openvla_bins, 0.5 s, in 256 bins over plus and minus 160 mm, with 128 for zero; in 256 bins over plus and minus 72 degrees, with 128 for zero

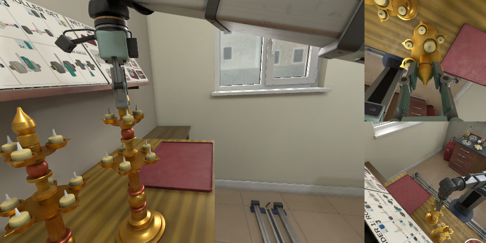R -135 -48 372, 6 97 25, -24 -23 94, 28. Camera 403, -6 -97 -25

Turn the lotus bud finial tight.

128 128 128 130 154 135 50
